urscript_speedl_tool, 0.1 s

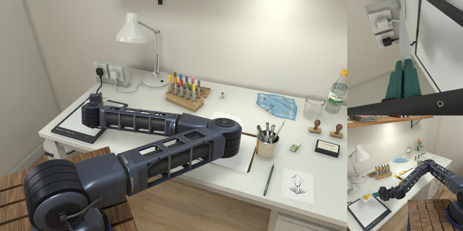R -359 746 1114, -12 35 93, 4 94 -35, 2. Camera 862, -2 60 80, 100 3 0

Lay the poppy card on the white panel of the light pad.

speedl(in_tool([-0.143, 0.012, 0.007, -0.21, 0.00, 0.06]), a=5)
rq_move(254)
